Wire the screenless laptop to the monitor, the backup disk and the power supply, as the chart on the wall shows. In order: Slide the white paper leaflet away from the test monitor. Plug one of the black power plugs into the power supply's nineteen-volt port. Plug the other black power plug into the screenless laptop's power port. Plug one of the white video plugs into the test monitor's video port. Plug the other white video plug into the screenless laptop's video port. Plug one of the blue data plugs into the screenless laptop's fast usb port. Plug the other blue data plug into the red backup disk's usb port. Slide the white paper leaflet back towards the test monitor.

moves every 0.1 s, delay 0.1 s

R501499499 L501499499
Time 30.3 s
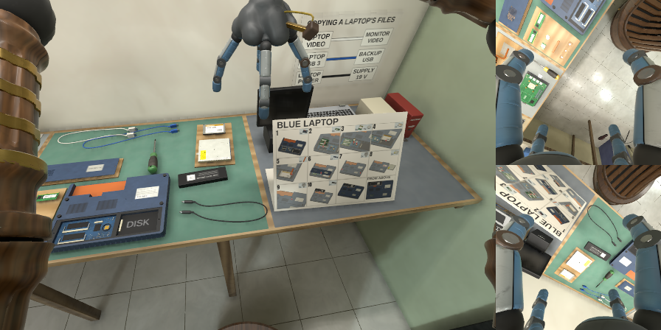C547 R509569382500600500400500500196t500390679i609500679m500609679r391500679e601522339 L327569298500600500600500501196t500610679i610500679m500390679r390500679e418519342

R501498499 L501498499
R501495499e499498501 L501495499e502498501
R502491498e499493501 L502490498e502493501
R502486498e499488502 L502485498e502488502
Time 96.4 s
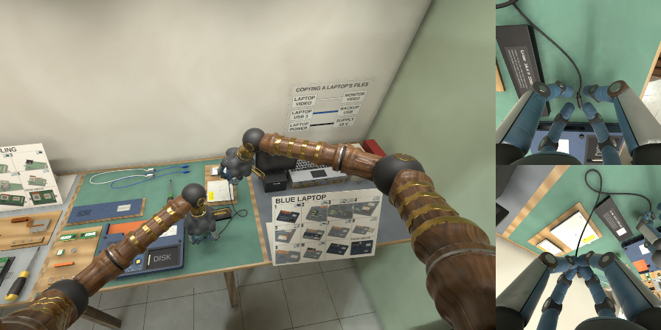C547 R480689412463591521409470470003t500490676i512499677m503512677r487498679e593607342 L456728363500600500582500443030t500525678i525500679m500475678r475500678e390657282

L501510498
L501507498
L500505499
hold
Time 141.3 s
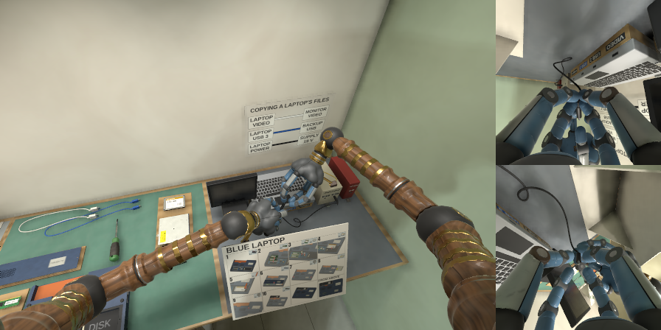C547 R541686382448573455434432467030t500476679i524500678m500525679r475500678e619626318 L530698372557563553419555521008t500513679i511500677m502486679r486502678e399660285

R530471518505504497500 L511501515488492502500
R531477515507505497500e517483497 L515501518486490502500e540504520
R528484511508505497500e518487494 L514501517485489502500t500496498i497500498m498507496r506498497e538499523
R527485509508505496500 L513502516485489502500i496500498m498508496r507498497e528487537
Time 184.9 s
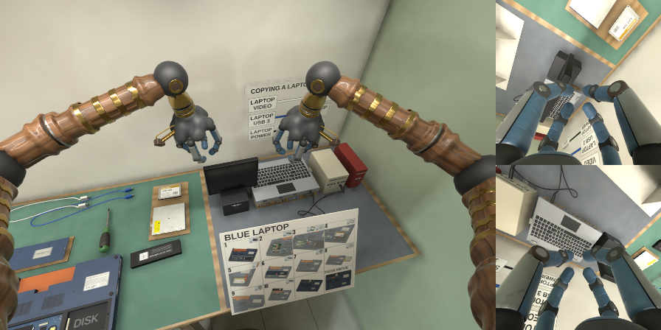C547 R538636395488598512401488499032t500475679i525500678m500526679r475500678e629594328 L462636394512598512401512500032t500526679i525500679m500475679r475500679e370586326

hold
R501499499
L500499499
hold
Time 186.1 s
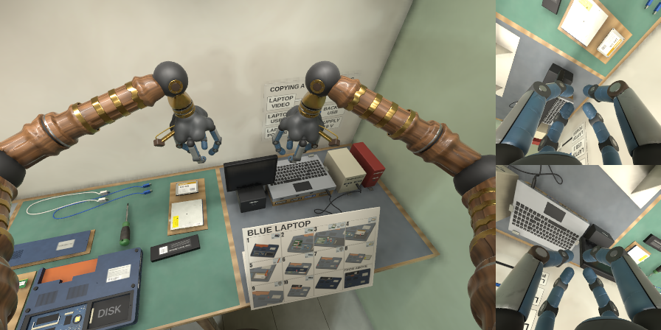C547 R537636394487598512401487499032t500475679i525500678m500526679r475500678e627594328 L462636394512599512401512500032t500526679i525500679m500475679r475500679e368586325

B484561516
B484560516
B485557515
B486552514
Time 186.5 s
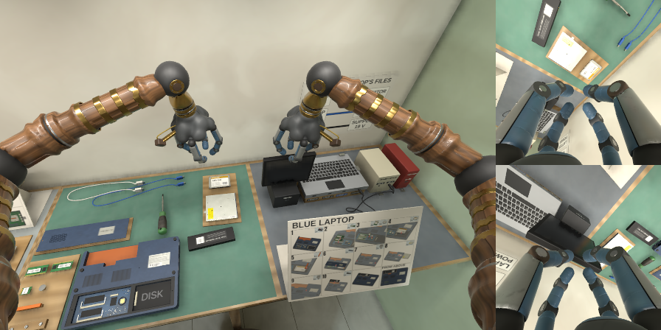C547 R538636394488598512401488499032t500475679i525500678m500526679r475500678e629594328 L463636394512598512401512500032t500526679i525500679m500475679r475500679e370586326

B488545513
B490536510
B493526507
B496515504
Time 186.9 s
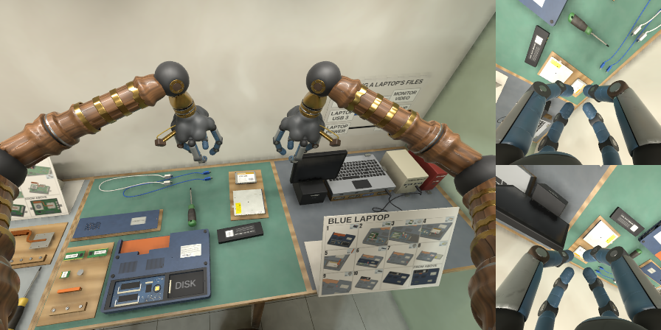C547 R539636395488599512401488499032t500475679i525500678m500526679r475500678e631594328 L464636394513598512401513500032t500526679i525500679m500475679r475500679e372586327

B499507502
B500509502
B500519505
B500531508
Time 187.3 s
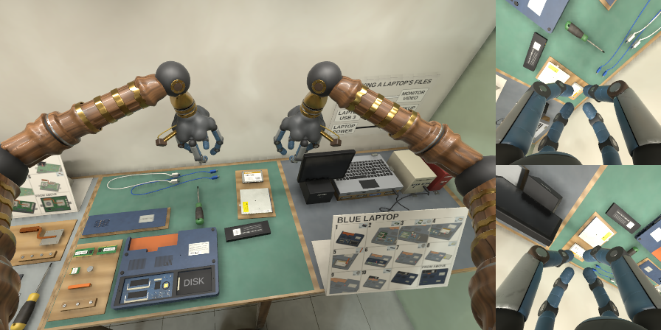C547 R538636395488598512401488499032t500475679i525500678m500526679r475500678e628594328 L463636394512599512401512500032t500526679i525500679m500475679r475500679e370586327

B499542511
B498550513
B498555514
B498559515
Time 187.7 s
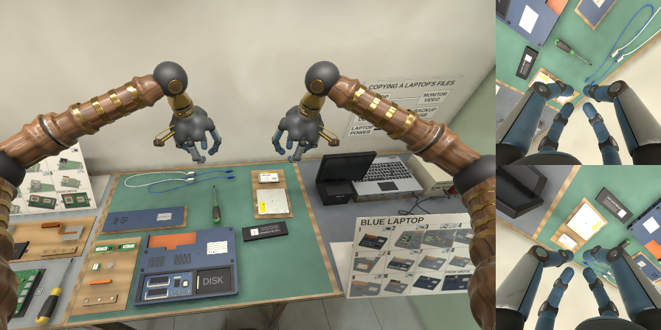C547 R537636394487598512401488499032t500475679i525500678m500526679r475500678e628594328 L462636394512599512401512500032t500526679i525500679m500475679r475500679e369586325

B498560516
B498559515
B498557515
B499553514
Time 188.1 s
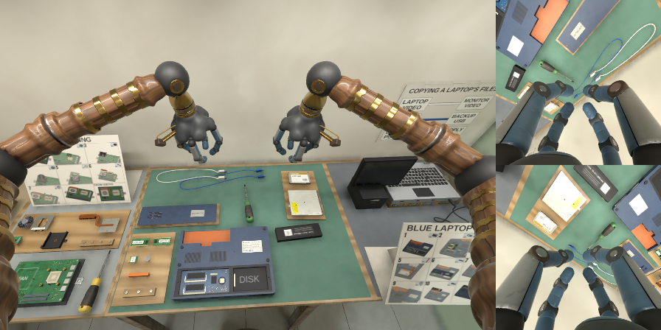C547 R538636395488598512401488499032t500475679i525500678m500526679r475500678e629594328 L463636394512598512401512500032t500526679i525500679m500475679r475500679e370586326

B499546513
B499537510
B499527507
B500516504
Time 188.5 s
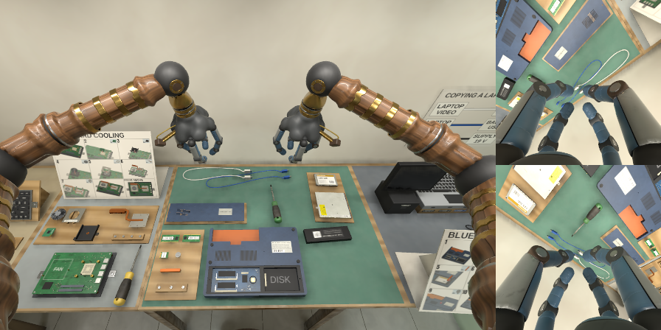C547 R539636394488599512401488499032t500475679i525500678m500526679r475500678e631594328 L464636394513598512401513500032t500526679i525500679m500475679r475500679e372586326

hold
R503500499
hold
hold
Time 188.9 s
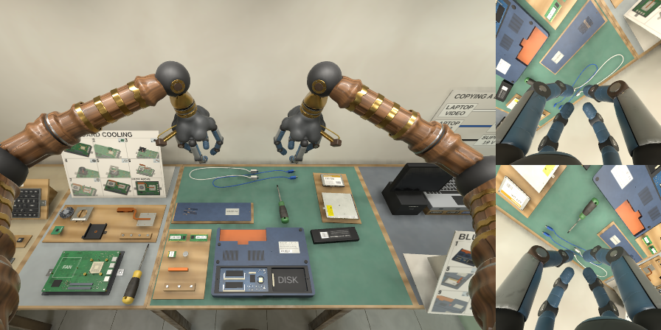C547 R539636395488598512401488499032t500475679i525500678m500526679r475500678e630594328 L464636394513598512401513500032t500526679i525500679m500475679r475500679e371586327

hold
hold
hold
hold
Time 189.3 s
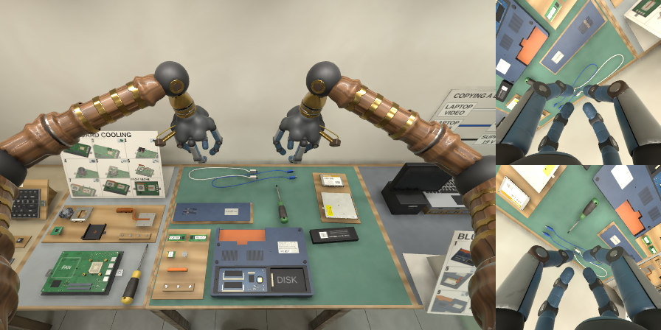C547 R538636395488598512401488499032t500475679i525500678m500526679r475500678e629594328 L463636394512598512401512500032t500526679i525500679m500475679r475500679e370586326

hold
L508511506500505502500
L517524514500511503500
L525537522499515504500
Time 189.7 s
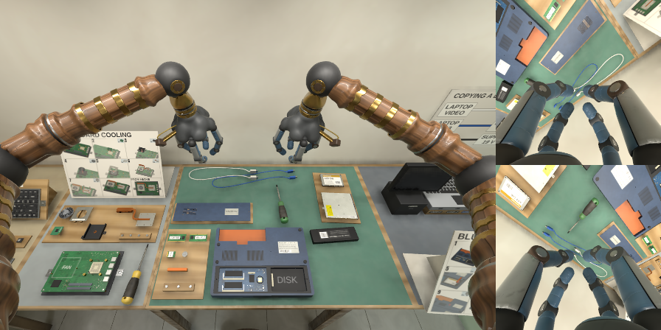C547 R538636395488598512401488499032t500475679i525500678m500526679r475500678e629594328 L464638395512599512401511503032t500526679i525500679m500475679r475500679e372586328

L531545527499518505500e542509526
L534550528499519505500e548511526
L534549528500518505500e551512524
L533549528500518504500e553512521
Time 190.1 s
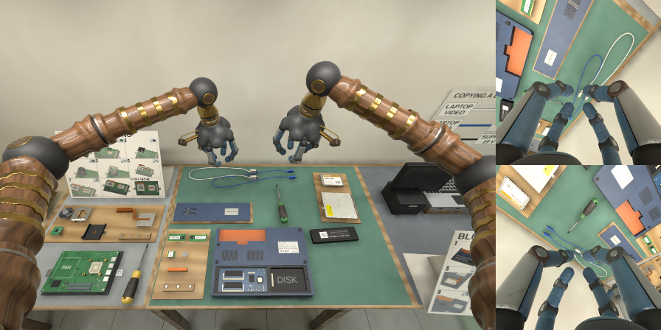C547 R538636395488598512401488499032t500475679i525500678m500526679r475500678e629594328 L476657406508600506404506528032t500526679i525500679m500475679r475500679e388590337

L532548528500518504500e558513519
L531547527499518503500e562514516
L531546526499517503500e565513512
L526539523500514503500e562511508
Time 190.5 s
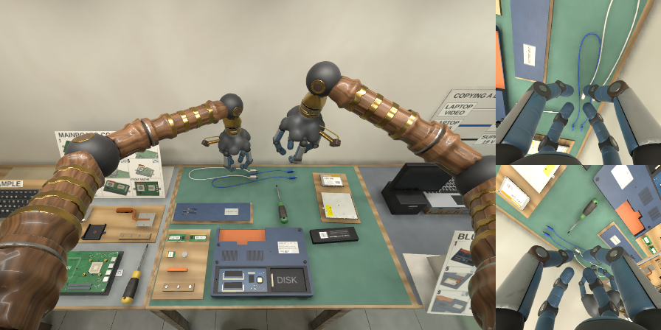C547 R538636394488598512401488499032t500475679i525500678m500526679r475500678e629594328 L490678419503600501416502553032t500526679i525500679m500475679r475500679e413596346

L520530517501511502500e552509504
L511517510502507501500
hold
L499499499
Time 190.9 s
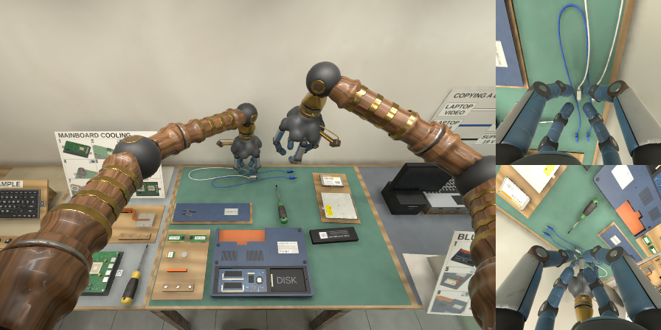C547 R538636394488598512401488499032t500475679i525500678m500526679r475500678e628594327 L499692427499600499426500567032t500526679i525500679m500475679r475500679e433599348

hold
hold
hold
L501506499500502499500
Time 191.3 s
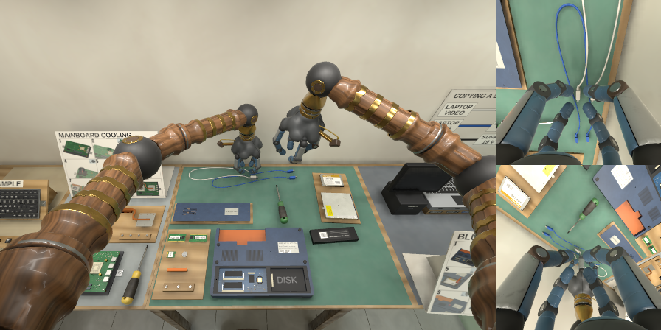C547 R538636394488598512401488499032t500475679i525500678m500526679r475500678e629594328 L499692427499600500426499567032t500526679i525500679m500475679r475500679e433599348

L501514500500504499500
L502522500500506500500
L502525500500506500500
L502521499500504500500
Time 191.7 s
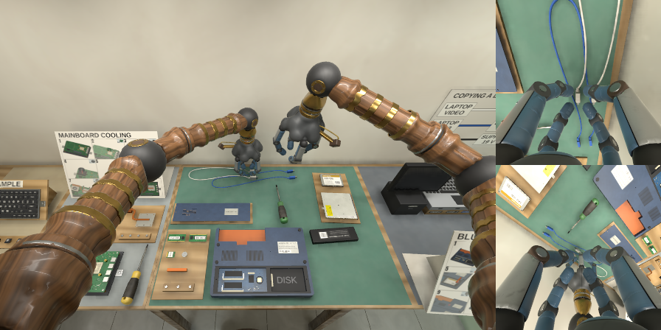C547 R538636394488598512401488499032t500475679i525500678m500526679r475500678e629594328 L500699428500600500430500571032t500526679i525500679m500475679r475500679e437602348

L500515498500502500500
L499510498501501500500
L498509499
L498507499
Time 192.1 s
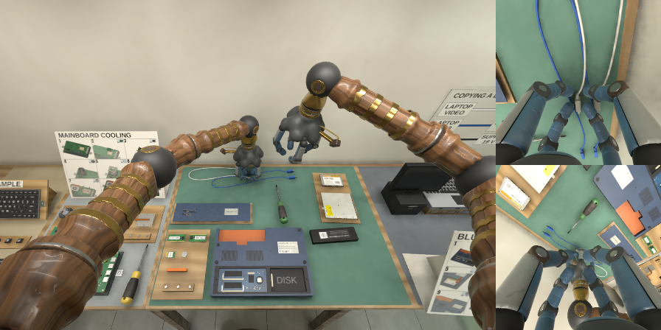C547 R538636394488598512401488499032t500475679i525500678m500526679r475500678e628594327 L501706428500600499433501574032t500526679i525500679m500475679r475500679e441606346

L499505498
hold
hold
hold
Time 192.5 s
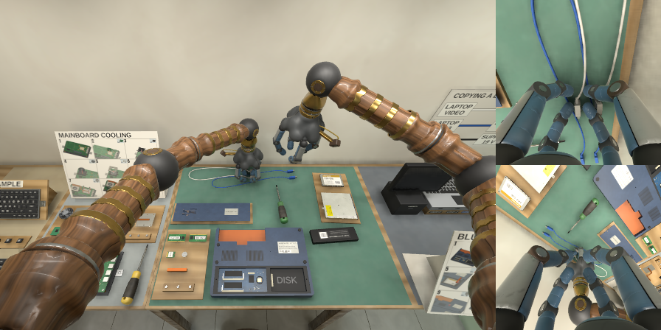C547 R538636394488598512401488499032t500475679i525500678m500526679r475500678e628594327 L500709428500600500433500574032t500526679i525500679m500475679r475500679e443607346

hold
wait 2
L497499498
hold
hold
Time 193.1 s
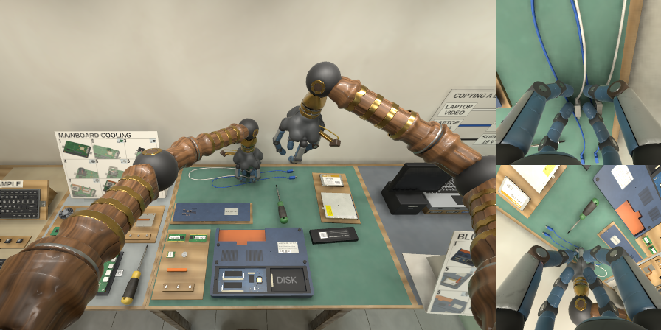C547 R538636394488598512401488499032t500475679i525500678m500526679r475500678e628594327 L500709428500600500433500574032t500525679i525500679m500475679r475500679e442607346

hold
Lt500496500i495500500m500505500r504500500
Lt500490500i490500500m500510500r509500500
Lt500498499i497500499m500503499r503500499
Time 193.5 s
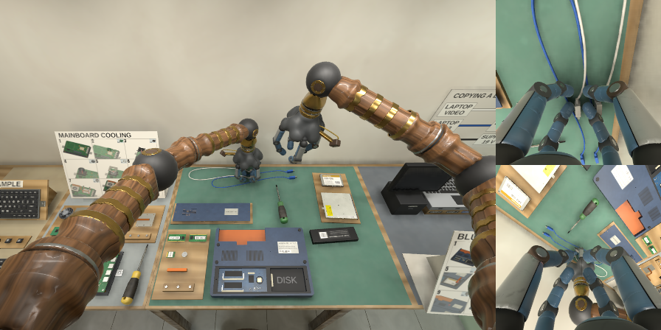C547 R538636394488598512401488499032t500475679i525500678m500526679r475500678e628594327 L500709428500600500433500574028t500524679i523500679m500477679r476500679e442607346

Lt500493496i490500495m500510495r510500495
Lt500488494i483500491m500518490r518500491
L499498498t500484492i479500488m499523487r522499488
Lt500488494i484500491m498520489r519498490
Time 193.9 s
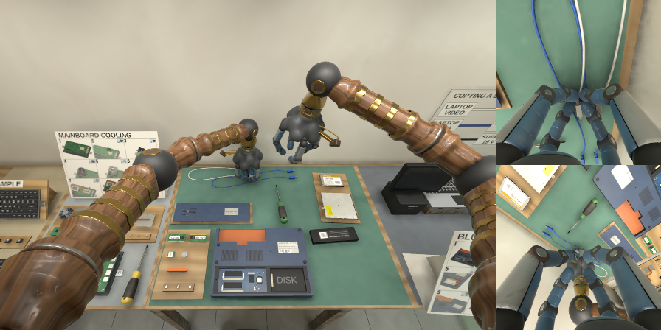C547 R538636394488598512401488499032t500475679i525500678m500526679r475500678e628594327 L500709428500600500433500574010t500514676i511500675m503484677r485503676e442607346

Li487500492
Lt500494497i490500494m497514492r513496492
Lt500498499i496500498m497509495r508496496
Lt500502501i501500501m497503499r502496499
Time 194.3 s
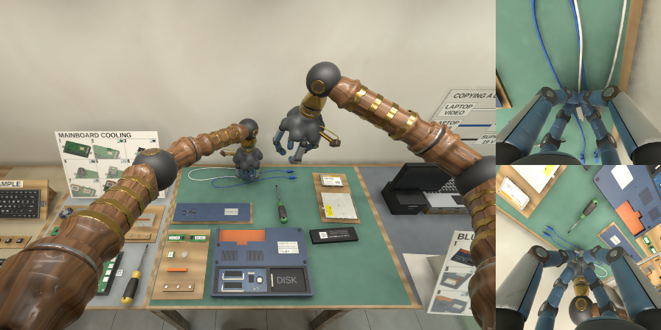C547 R538636394488598512401488499032t500475679i525500678m500526679r475500678e629594327 L500709428500600500433500574006t500512675i509500674m503486676r487504676e442607346

hold
Lt500500501m497505497r504496498
Lt500498499i498500499m497507496r506497497
Lt500497499i496500498m497508496r507497497
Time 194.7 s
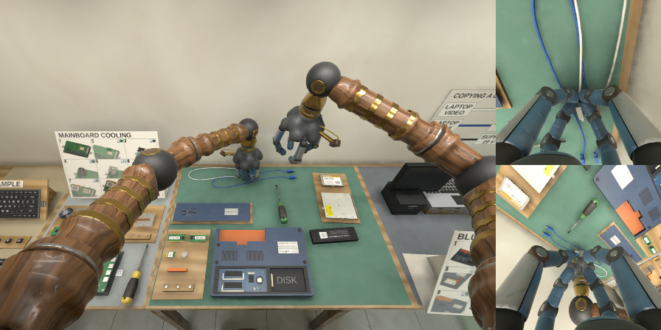C547 R538636394488598512401488499032t500475679i525500678m500526679r475500678e629594327 L500709428500600500433500574009t500514676i511500675m503485677r485503676e442607346

Lt500496498i495500497m497509495r509497496
Lt500496498i494500497m497511495r510497495
Lt500495497i493500496m497512494r511497494
Lt500495497i493500496m497513493r512497493
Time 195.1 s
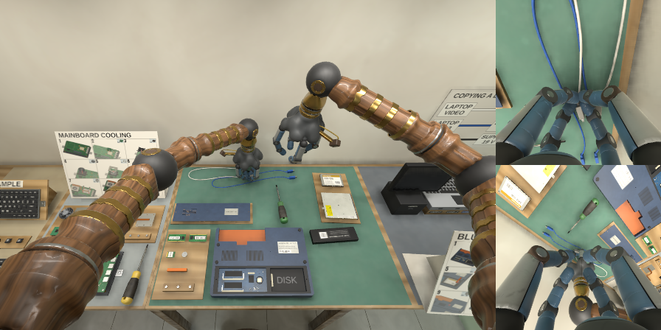C547 R538636394488598512401488499032t500475679i525500678m500526679r475500678e629594327 L500709428500600500433500574007t500512676i509500674m503486677r486503677e442607346

Lt500497498i497500498m497509495r508496495
Rt500498500i503500500m500502500r497500500 Lt500500501i501500501m497504498r503496498
R499503502498499505500t500492500i508500500m500508500r491500500 L499494496
R499507507495497510500t500492500i508500500 L499489492
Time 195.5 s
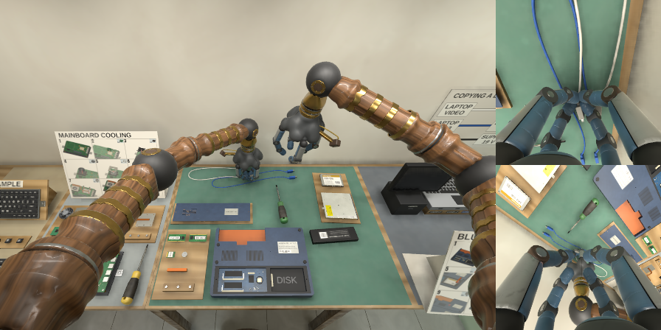C547 R537636394487598512401487499034t500473679i526500678m500527679r474500678e629594327 L500709428500600500433500574008t500513677i510500675m503486677r485503677e442607346

R499512512491495516500 L499484488t500498499i498500500m497506497r506497498e486493503
R498515515489494521500 L499481485t500497498i497500498m497508496r507497497
R499517517489494523500 L499480484t500496497i496500497m497509495r509497496
R499517516489494522500 L500479484499500498500t500498499i499500499m497506497r505497497
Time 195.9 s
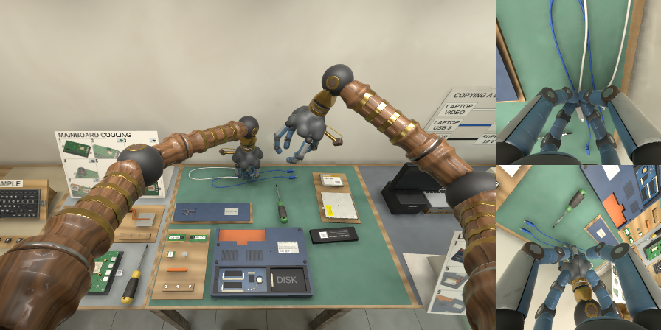C547 R536642400461592496408461495048t500466679i533500678m500533679r467500678e627603325 L500702423500600501433499574008t500513677i510500675m503485678r486503677e433604347

R498516513490494521500 L501475479499500490500i499500500r505497498
R496515510491495519500 L502469473499499481500
R492516507493496516500e479512508 L501466468499498475500e439517479
R483522503495497512500e478512508 L502463465498497472500e440524470
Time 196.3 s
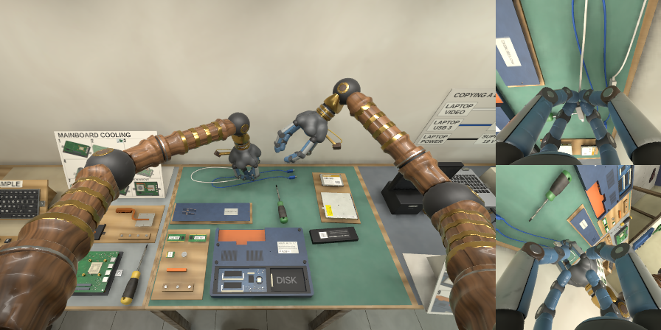C547 R535648405436574478425434496048t500466679i533500678m500534679r466500678e620613325 L502690413518598501433512574009t500513677i510500676m503485678r486503678e415605343

R477527499496499507500e478514506 L504463465497498471500e449530464
R476526494498500503500e482514502 L504468471498499475500
R481519493 L503476479498499481500
R490510495 L502488488
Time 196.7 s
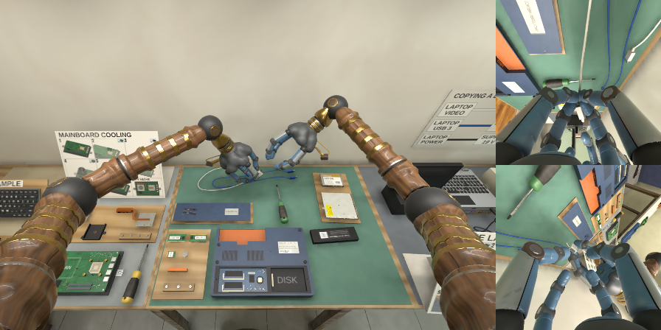C547 R526659405430566473432427498048t500466679i533500678m500534679r466500678e613620326 L505676400553585501440536571009t500513677i510500676m503485678r486503678e393616329

L502496496499500496500
hold
hold
L499499499
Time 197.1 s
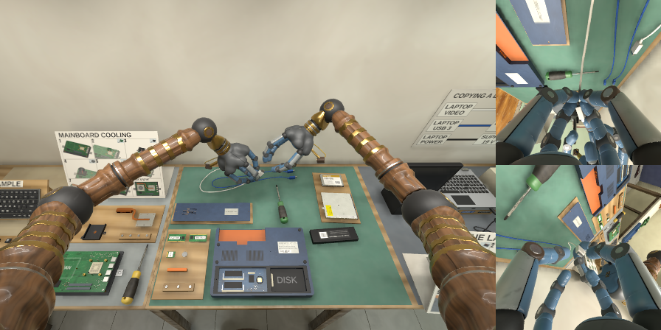C547 R524661404430566473432427498048t500466679i533500678m500534679r466500678e612622326 L506674398558582500442541571009t500513677i510500676m503485678r486503678e390620325

hold
R499498498
R498499498
hold
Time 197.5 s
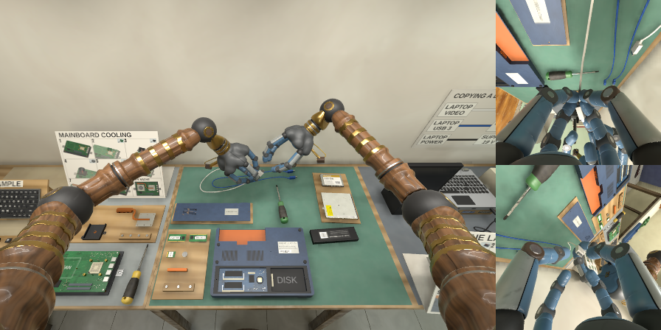C547 R524661404430566473431427498048t500466679i533500678m500534679r466500678e612622326 L506674398558582500442541571009t500513677i510500676m503485678r486503678e390620325

hold
R495503497500499500500t500501500m500499500
R490507495500498499500t500505500i496500500m500495500r504500500
R485511494501498499500
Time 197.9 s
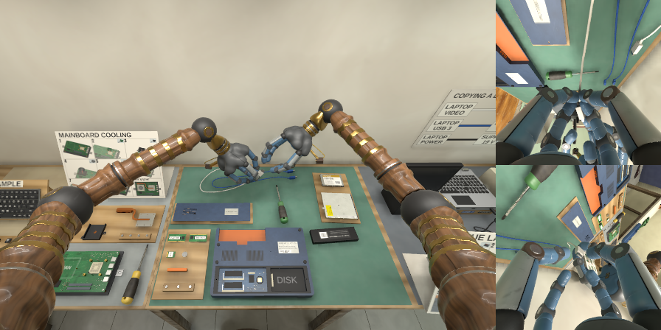C547 R522662404431566472431427497047t500467679i533500678m500533679r466500678e611622326 L506674398558582500442541571009t500513677i510500676m503485678r486503678e390620325

R483512493501498499500t500504500i496500500m500495500r504500500
R485511493t500502499i498500499m500496498r503500499
R489509494t500508496i489500495m500488494r511500495
R492507495t500501499i498500499m500497499r502500499
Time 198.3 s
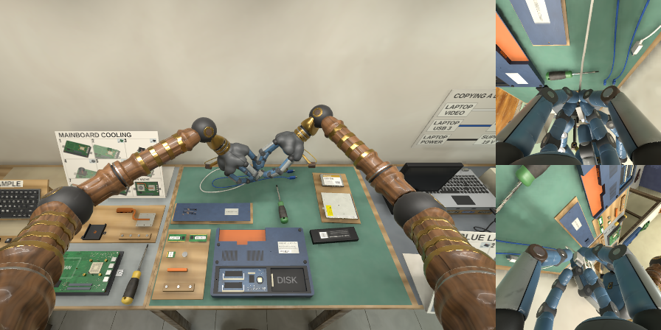C547 R516667401432567471431428495036t500472678i529500678m500527678r471500678e608624326 L506674398558582500442541571009t500513677i510500676m503485678r486503678e390620325

R494505496t500506498i492500497m500492497r508500497
Rt500509496i487500494m500487494r513501494
R499500498t500512494i483500491m500483491r517501491
R500499499500499500500t500493504i508500505m500510505r493502505
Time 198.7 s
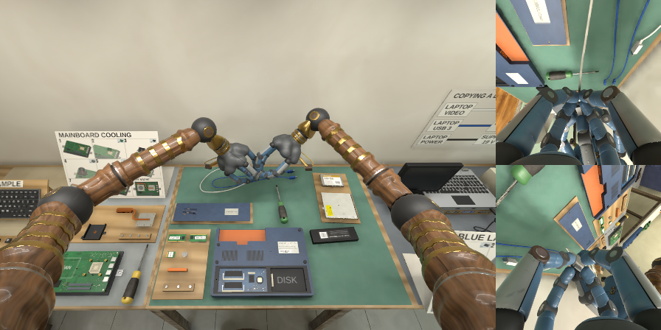C547 R514669400432568471431428495017t500480675i516500673m500516674r483499673e607626325 L506674398558582500442541571009t500513677i510500676m502485678r486503677e390620325

R500499499t500490505i515500508m500515507r485501508
Rt500489505i517500508m500517507r484501508
Rt500496501i506500502m500506502r488502505 Lt500497499i497500499m498508496r505497497
Rt500501499i501500500m500500499r493502502 Lt500496498i496500498m498509495r507497496
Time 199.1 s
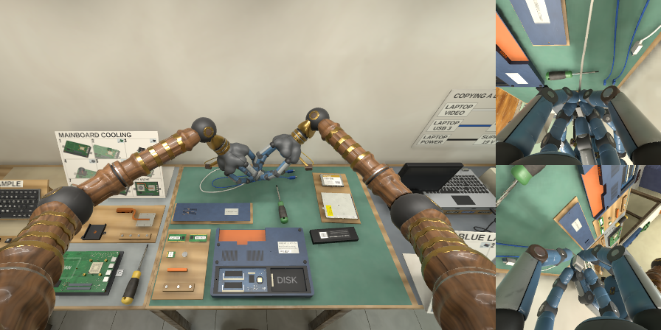C547 R514669400432568471431428495041t500470680i529500679m500530680r472499679e606626326 L506674398558582500442541571009t500513677i510500676m502485678r486503677e390620325

Rt500505499i496500499m500494498r502501500 Li495500498m498510495r508497496
Rt500510500i490500500m500489499r511500499 Lt500495497i494500497m498511494r509497495
Rt500512500i488500500m500488500r515500499
Rt500511500i488500500m500488500r515500499 Lm498511494r509497495
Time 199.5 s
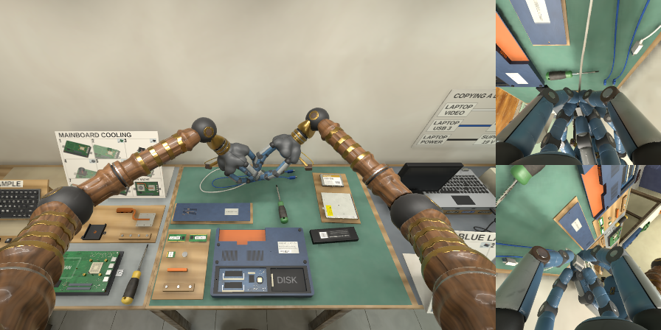C547 R514669400432568471431428495027t500477679i524500679m500524679r473500681e606626326 L506674398558582500442541571007t500512677i508500675m503486678r487503677e390620325

Rt500504498i493500497m500494497r510501495 Lt500495497i494501496m497512494r510497495
Rt500508494i488500492m500488492r516501490 Lt500497498i497501498m497509495r506498496
Rt500513491i482500488m500480487r521502486 Lt500499500i500500499m497506497r504498498
Rt500514492i482500489m500479487r516504491
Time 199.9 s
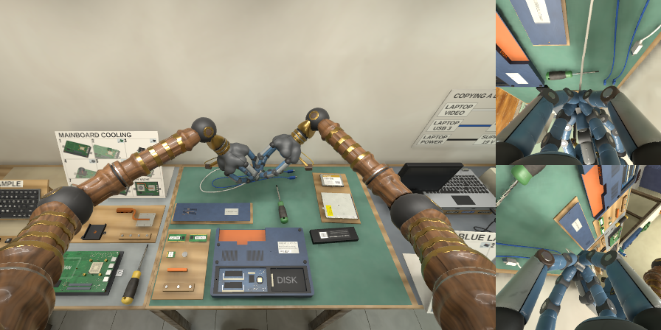C547 R514669400432568471431428495015t500483678i515500677m499518678r487499675e606626326 L505674398558582500442541571008t500513677i508500675m502486678r488503677e390620325

Rt500509496i491500495m502487493r506501497 Lt500498499i499500500
Rm502486493r506500497
Rt500509495i490500494m502486492r507500496
Rm502485492
Rt500510494m502485491r508500495
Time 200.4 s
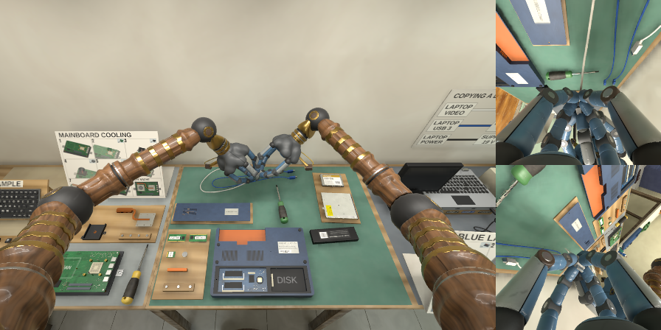C547 R514669400432568471431428495015t500484678i515500677m499518678r489499675e606626326 L506674398558582500442541571008t500513677i509500676m502486678r487503677e390620325

Ri489500494m502484491r509500495 L500500499i499500499r504497498
Rt500511494i489500493 L499501498t500502499i504500500m498502498r499497499
Ri488500493m502483490r509500494 L498502498t500509501i512500502m498493500r491497501
Rr510500494 L497502498t500514502i517500503m499487501r486498502
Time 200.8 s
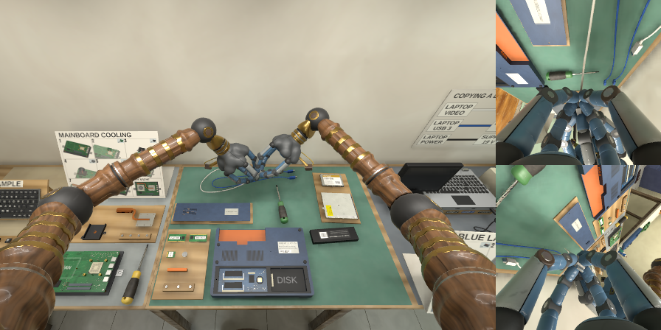C547 R514669400432568471431428495015t500484678i515500677m499518678r489499675e606626326 L505674398558582500442541571010t500515677i511500676m501485678r486502677e390620325

L497502498t500512502i515500503m499487502r486498503
Rt500512493i487500492r510500493 L498502497r488499502
R500500499499501499500m502482489r511500493 L498502497r490498502
R499500499493507497500t500513492i486500491m502481488r512500492e499496504 L499502497501497499500m500499500r492498501
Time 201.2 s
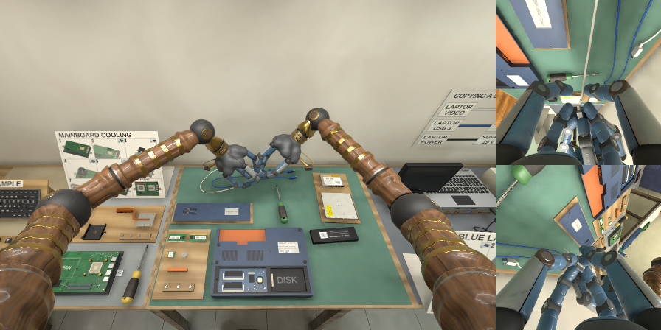C547 R514669400432568471430428495015t500484678i515500677m499517678r489499674e606626326 L504675398558582500442541571036t500528679i527500679m500472679r473501678e389621324

R499499498486514495500 L500501497501493497500
R500499498479521491500i486500492 L500500497501490496500
R500499499474526489500m503481489 L500500497502488495500
R500499499472528488500e499494504 L500502496502487493500r503500500
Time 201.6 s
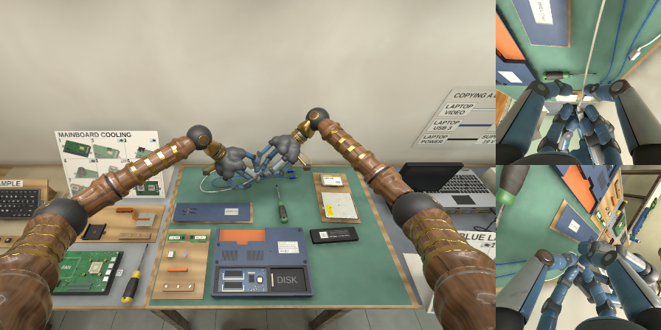C547 R514669400432568471426439530014t500484677i515500677m500517677r490499674e607625326 L504676397561579508436543564037t500528679i528500679m500472679r467499679e386625320

R500499499471529488500 L500502496502487493500r505500500
R500499500471529488500 L501501496502488493500r507498499
R501500500472528488500e499494505 L501501496502488493500r505498499e498520477
R501500499476523490500 L501501497502490493500r504498499e499517480
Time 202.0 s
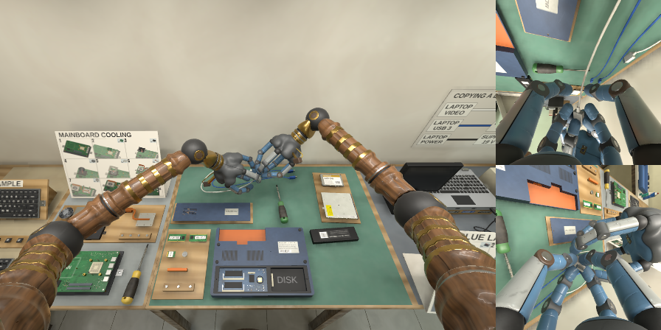C547 R514669400432567471443476579014t500484677i515499677m501517677r490499674e608624326 L504677397566572522430548552037t500528679i528500679m500472679r471501679e384634309

R500499499482517493500 L500500497501493495500r501499500
R499499499491510496500 L500500498500496497500r499500500
R500499499
R501499498500500500500
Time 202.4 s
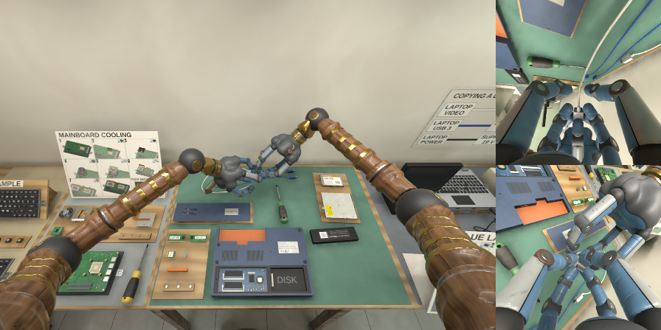C547 R514669401432568471461500592014t500484677i515499677m500517677r490499674e609623327 L505677396568567529428553546037t500528679i528500679m500472679r473499679e383640302

hold
R500499499m501481489r512498492
hold
hold
